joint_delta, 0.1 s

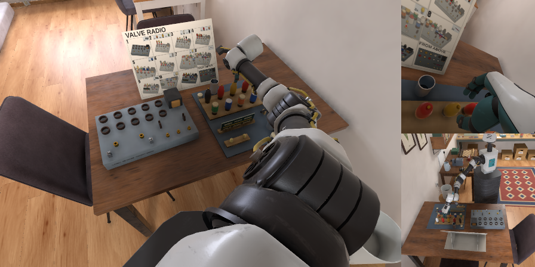R joints 16 58 63 33 -58 39, 411 -733 133, 0 0 -100, 58 -82 0, 40, tips 15 19 124, 24 74 126, 6 75 125, -10 40 67, -21 39 60. Torso joints 356. Base. Head -49 53. Camera 54 -63 698, 38 -45 -81, -75 -66 2

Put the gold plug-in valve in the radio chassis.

R506486485488512495491t500508499i500495499m500494499r500500500l500500499 B500500500 E500500
